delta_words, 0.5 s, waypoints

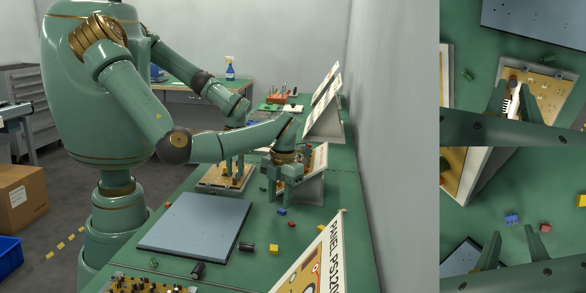R 163 461 884, -1 100 0, 69 1 -73, 38. L 47 441 1041, 0 100 1, -96 0 28, 23. Base. Camera 1306, 0 32 95, 100 0 0

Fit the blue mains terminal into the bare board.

R right 1 down 31 tipright 1 L right 0 B500500500
